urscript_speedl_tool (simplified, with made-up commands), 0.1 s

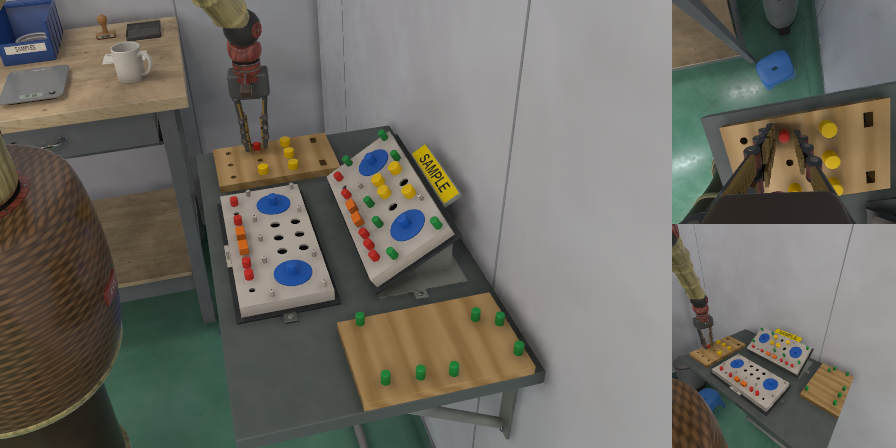R -228 804 1433, 0 100 -1, 100 1 10, 27. Base. Camera 848, -3 60 80, 100 4 0

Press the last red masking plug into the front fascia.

speedl(in_tool([-0.001, -0.003, 0.005, 0.02, -0.01, 0.00]), a=5)
rq_move(255)
set_base([0.000, 0.000, 0.00])
